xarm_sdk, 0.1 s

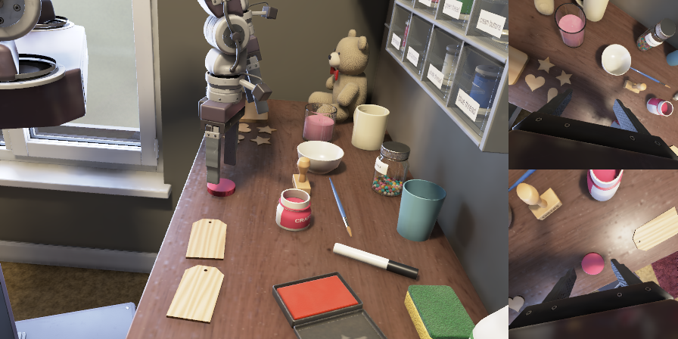R 396 -149 52, -1 0 -100, -58 -81 1, 78. L 505 -17 138, 27 -12 -95, -9 -99 10, 92. Camera 195 -921 461, 29 84 -46, 95 -30 6
right.set_servo_cartesian([395.8, -148.9, 51.5, 179.6, 0.1, -35.8])
right.set_gripper_position(603)
left.set_servo_cartesian([504.8, -17.4, 138.3, 174.0, -16.4, -3.6])
left.set_gripper_position(711)

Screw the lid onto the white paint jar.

right.set_servo_cartesian([395.6, -149.3, 37.7, 179.9, -0.2, -35.8])
left.set_servo_cartesian([504.5, -17.3, 138.4, 174.0, -16.4, -3.7])
